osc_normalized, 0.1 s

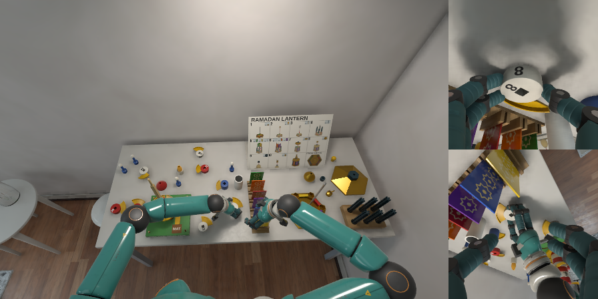R 416 -270 202, 25 34 -91, -82 57 -1, 60, tips 0 -39 145, 12 38 146, -12 38 147. L 516 -195 22, 26 -33 -91, 79 62 0, 42, tips 0 29 145, 12 -30 146, -12 -29 146. Base. Camera 100 -142 1112, 57 -2 -82, -6 -100 -1

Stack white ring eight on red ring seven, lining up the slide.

[0.000, 0.000, 0.000, 0.000, 0.000, 0.000, 0.04, 0.000, 0.000, 0.000, 0.000, 0.000, 0.000, 0.000, 0.000, 0.000, -0.001, 0.001, 0.106, 0.000, 0.000, 0.000, 0.57, 0.000, 0.000, 0.000, 0.000, 0.000, 0.000, 0.000, 0.000, 0.000, 0.000, 0.000, 0.000]
